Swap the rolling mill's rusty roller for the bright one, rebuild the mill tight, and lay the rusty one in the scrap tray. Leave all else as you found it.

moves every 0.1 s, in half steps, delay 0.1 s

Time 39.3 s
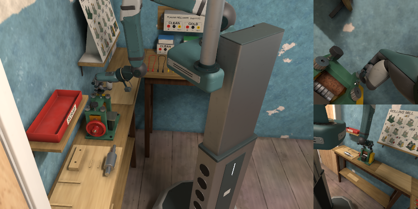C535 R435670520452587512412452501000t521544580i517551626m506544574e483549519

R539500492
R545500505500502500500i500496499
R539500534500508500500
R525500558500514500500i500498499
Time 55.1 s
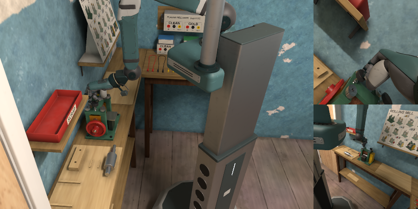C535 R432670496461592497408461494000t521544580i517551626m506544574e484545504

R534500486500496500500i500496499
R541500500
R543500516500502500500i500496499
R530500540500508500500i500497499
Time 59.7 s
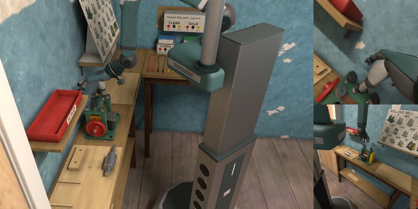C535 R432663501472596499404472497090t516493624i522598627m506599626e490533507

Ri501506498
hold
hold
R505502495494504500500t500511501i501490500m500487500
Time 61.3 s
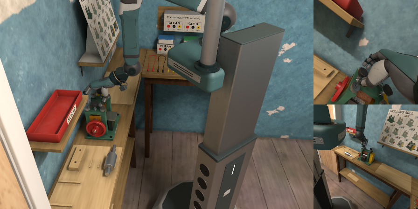C535 R436670497472595488404472508039t516521624i523575625m506576625e486540505

Rt499502500i500496500
Rt499495501i500496501m500496501
Ri500494500m500495500
Ri500494500m500495500
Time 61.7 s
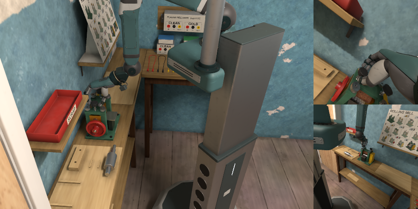C535 R436670497472595489404472508032t515523624i524569626m506570626e486540505

Ri500493500m500494500
Ri500494500m500495500
Ri500499500m500497500
Rt501510498i499495498m500496498
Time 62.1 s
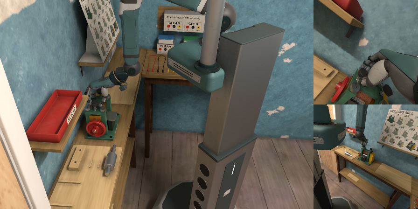C535 R436670497471595489404472508028t515521625i524564626m506565626e486540505

Rt502521495i498490496m500492496
Rt503530491i498485495m500487494
Ri498485495
Rt501520495i498489496m500490496
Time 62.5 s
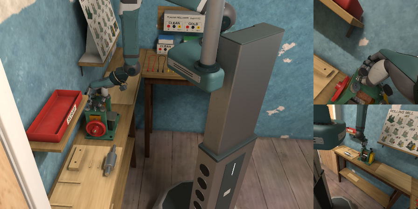C535 R436670497472595489404472508024t516525624i525563626m506564625e486540505

R500498500506494500500t501518495m499491496
R500496498515488501500
R501494498518484500500
R501494498519484501500t501520495m500490496
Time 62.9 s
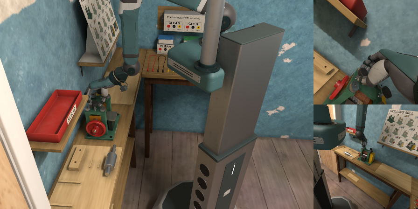C535 R436670497473596494404473500024t516524624i524563625m506564625e486540504

R501494498517484502500t501522493i498488496m500489495
R500494498515488502500t501519495i498490497m500491496
R500496500509492502500t501520494
Rt501523493i498488496m500490495
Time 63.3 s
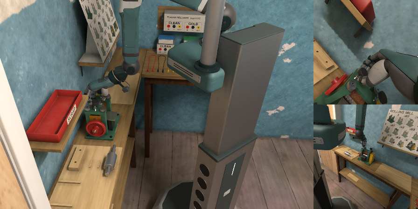C535 R436669496472596503405473487024t516524624i524563625m506564625e487538504

Rt501526492i498487496m500488495
Rt501527491i498486495
R499496502m499488494
R499480502
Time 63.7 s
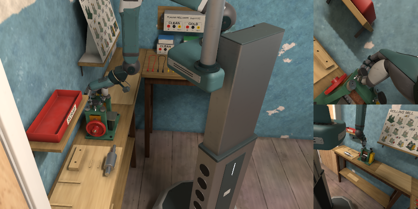C535 R436669496472596503405473486024t516524624i525562625m507564625e487538503

R503466497
R519476477500494508500
R536498454498488515500t501520495i497490497m500491497
R537522433498484517500
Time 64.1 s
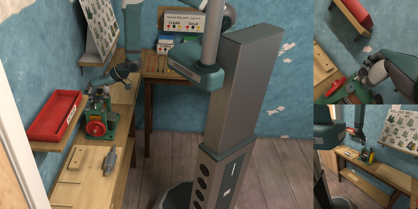C535 R439664493468595502407469483023t515525624i525562625m505564624e489534502

R531542424498482515500t501523493i497489496m500490496
R512550431498484509500t501521494i498489497
R492548442499488502500t500519495i498491497m501492497
R481546449500490498500t501521494i498489497m501490497
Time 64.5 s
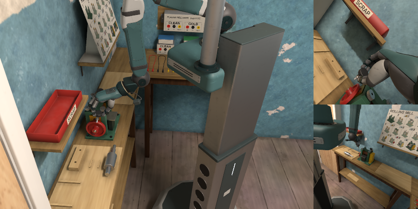C535 R443673478460592496412461473024t515524624i524562625m505564625e485546492

R474544453501492496500t501524493i498488496m500489496
R463546443500490494500t502527491i498487495m499488495
R454548431502488493500
R449544426502488491500
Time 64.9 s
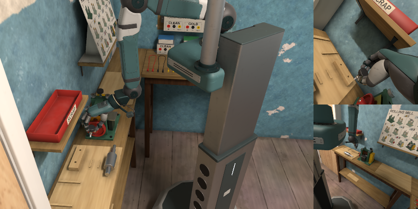C535 R435683466464593494413464466023t515524624i524562625m505564625e484555485

R446536425502490491500
R449528428502490491500
R458524438502492493500
R474524461503494495500
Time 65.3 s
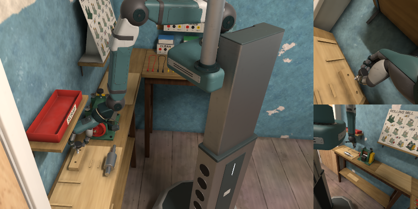C535 R424692450470595494414471459023t515525624i524562625m505564625e484564479

R487522481
R496512491
Rt501520494i498490497m501491496
R502500500t501518495i498491497m501492497
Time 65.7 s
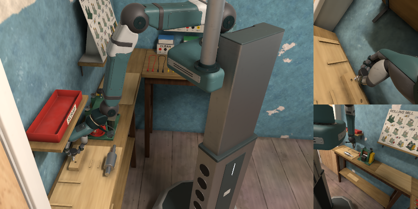C535 R421695446472596494414472456023t515525624i524562625m505564625e485569476

hold
R500500502
hold
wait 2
R500502500498506490500
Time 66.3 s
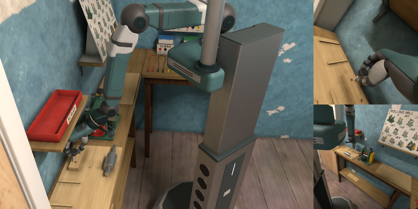C535 R421696446472596494414472457024t515524624i524562625m506564625e485569476

R498504500493510481500
R498504499495512481500
R498504499496510483500
R496504501498506490500
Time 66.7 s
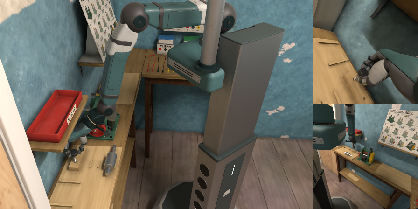C535 R421697446482598492409480463024t515524624i524562625m506564625e485568477

R496504501499502496500
R494506501
R494506501
R498508500
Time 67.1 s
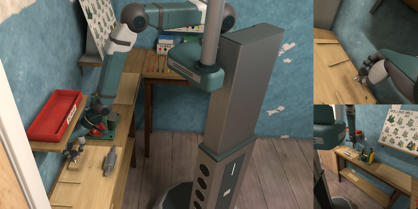C535 R420698446486599492407484466024t515524624i524562625m506564625e484569477

R500506500
R500504500
hold
hold
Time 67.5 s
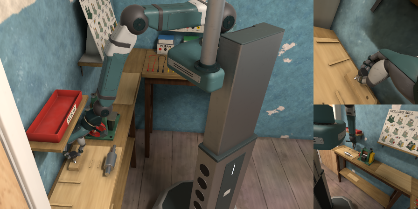C535 R420699446487599492407484466024t515524624i524562625m506564625e484571477

hold
R500510500
R500518500
R500518502
